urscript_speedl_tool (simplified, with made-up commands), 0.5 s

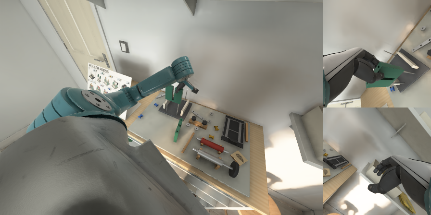R 509 320 -45, 21 88 42, 39 -47 79, 40, tips 15 19 124, 24 74 126, 6 74 125. L 93 378 489, -25 95 19, -50 4 -86, 12, tips 15 -32 124, 24 -59 125, 7 -59 125. Base. Head 51 47. Camera 1503, 0 73 68, 100 0 0

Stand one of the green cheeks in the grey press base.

right: speedl(in_tool([0.000, 0.000, 0.000, 0.00, 0.00, 0.00]), a=5)
right: rq_move(148)
right: set_thumb([0.000, 0.000, 0.000])
right: set_index([0.000, 0.000, 0.000])
right: set_middle([0.000, 0.000, 0.000])
left: speedl(in_tool([0.007, 0.001, 0.021, 0.00, 0.00, 0.00]), a=5)
left: rq_move(254)
left: set_thumb([0.000, 0.000, 0.000])
left: set_index([0.000, 0.000, 0.000])
left: set_middle([0.000, 0.000, 0.000])
set_base([0.000, 0.000, 0.000])
set_head([0.00, 0.00])
